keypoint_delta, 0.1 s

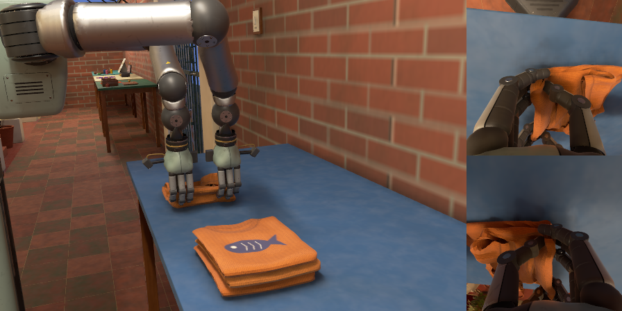R -39 411 1243, -4 99 12, 30 12 -95, 6, tips 0 -6 141, 23 -1 141, 0 17 146, -23 7 144. L -168 410 1208, -4 99 12, -29 -13 95, 5, tips 0 5 141, 23 0 141, 0 -18 147, -23 -10 145. Base. Camera 445, -1 24 97, 100 4 0

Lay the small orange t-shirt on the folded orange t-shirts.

R500481502502501493498500504t500521486i500498499m500480493r500489495 L498483502502500493500499503t500479487i500503498m500520492r500513494 B500500500
